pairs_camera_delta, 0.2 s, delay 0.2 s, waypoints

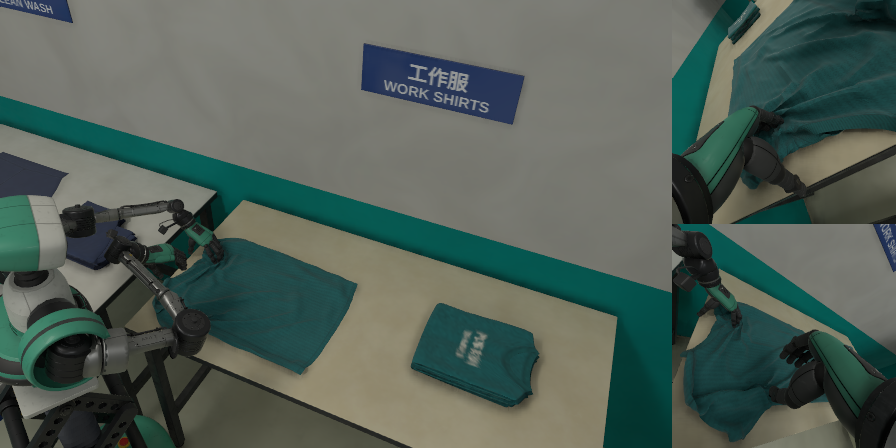R -520 140 1829, 11 68 73, 75 -54 39, 47, tips 15 16 124, 21 78 125, 4 78 126, -13 78 122, -28 80 109. L -494 123 2184, -2 76 65, -91 -29 30, 96, tips 15 12 123, 21 -104 125, 4 -105 125, -13 -107 122, -28 -103 103. Base. Camera 2336, 2 -76 -65

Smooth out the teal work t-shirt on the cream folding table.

R: position x=+0 y=+0 z=+0 thumb thumb_x=+0 thumb_y=+0 thumb_z=+0 index index_x=+0 index_y=+0 index_z=+1 middle middle_x=+0 middle_y=+0 middle_z=-1 ring ring_x=+0 ring_y=-1 ring_z=+0 little little_x=+0 little_y=+0 little_z=+0 | L: position x=+7 y=+3 z=-2 rotation rx=-0.2 ry=-0.1 rz=-0.2 grip=-1 thumb thumb_x=+0 thumb_y=+0 thumb_z=+0 index index_x=+0 index_y=-2 index_z=-1 middle middle_x=+0 middle_y=-2 middle_z=+0 ring ring_x=+0 ring_y=+0 ring_z=+0 little little_x=+0 little_y=-2 little_z=+0 | base forward=+0 left=+0 turn_left=+0.0
